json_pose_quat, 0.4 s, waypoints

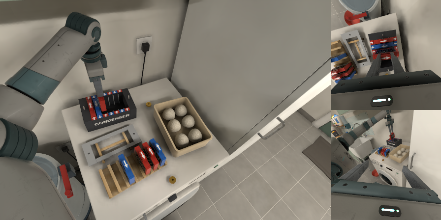R 362 -314 341, 23 87 -43, 85 -40 -34, 128. L 713 440 183, 6 3 -100, 92 39 7, 35. Base. Camera 241 261 701, 59 -14 -79, -4 -99 14
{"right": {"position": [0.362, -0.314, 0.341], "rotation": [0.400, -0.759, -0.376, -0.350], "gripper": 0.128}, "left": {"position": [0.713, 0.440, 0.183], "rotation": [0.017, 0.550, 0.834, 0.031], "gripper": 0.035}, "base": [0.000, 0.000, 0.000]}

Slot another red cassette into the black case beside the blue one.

{"right": {"position": [0.362, -0.314, 0.342], "rotation": [0.400, -0.759, -0.377, -0.350]}, "left": {"position": [0.709, 0.438, 0.158], "gripper": 0.024}}
